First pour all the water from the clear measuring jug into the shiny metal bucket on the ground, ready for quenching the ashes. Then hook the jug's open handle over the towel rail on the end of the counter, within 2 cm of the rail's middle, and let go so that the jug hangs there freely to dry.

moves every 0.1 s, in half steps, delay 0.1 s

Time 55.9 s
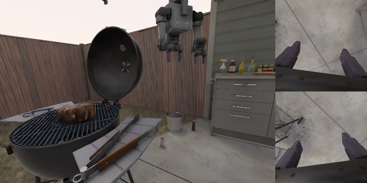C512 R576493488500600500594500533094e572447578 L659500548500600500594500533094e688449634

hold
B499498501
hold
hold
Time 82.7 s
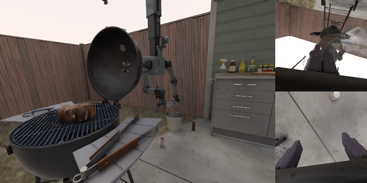C512 R559623551500600500579500561094e527577635 L626659714423507437564501423007e653567748

hold
hold
hold
hold
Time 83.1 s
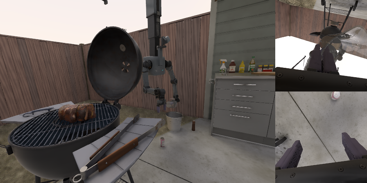C512 R559623551500600500579500561094e527577635 L626659714423507437564501423007e653567748

hold
hold
hold
hold
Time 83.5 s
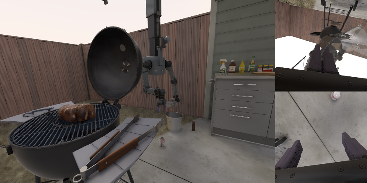C512 R559623551500600500579500561094e527577635 L626659714423507437564501423007e653567748

hold
hold
hold
hold
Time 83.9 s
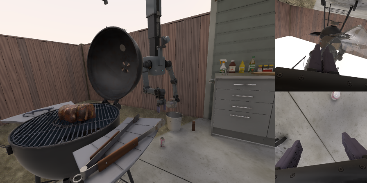C512 R559623551500600500579500561094e527577635 L626659714423507437564501423007e653567748

hold
hold
hold
hold
